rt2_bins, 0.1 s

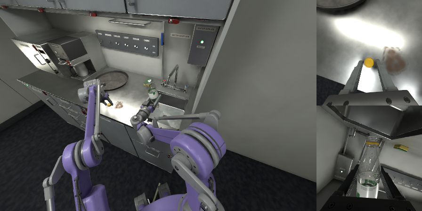R 545 -213 138, 70 -72 0, 69 67 -26, 58. L 719 127 17, 26 -9 -96, -36 -93 0, 40. Camera 32 -29 638, 63 -25 -74, -37 -93 0

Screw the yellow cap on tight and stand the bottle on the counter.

0 128 128 128 128 128 128 85 128 128 128 128 128 128 255
